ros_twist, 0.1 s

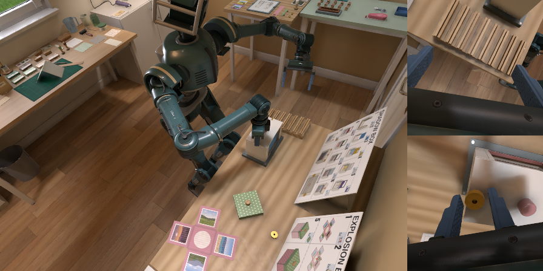R 449 -127 145, 0 0 -100, -43 90 0, 35. L 466 228 180, 16 -54 -82, -96 -28 -1, 110. Base. Camera 729 -748 1011, -44 46 -77, 81 58 -12

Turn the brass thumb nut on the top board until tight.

right_twist: {linear: {x: 0.000, y: 0.000, z: 0.000}, angular: {x: 0.01, y: 0.00, z: 1.61}}
right_gripper: {position: 0.019}
left_twist: {linear: {x: 0.000, y: 0.000, z: 0.000}, angular: {x: 0.00, y: 0.00, z: 0.00}}
left_gripper: {position: 0.110}
cmd_vel: {linear: {x: 0.000, y: 0.000}, angular: {z: 0.00}}
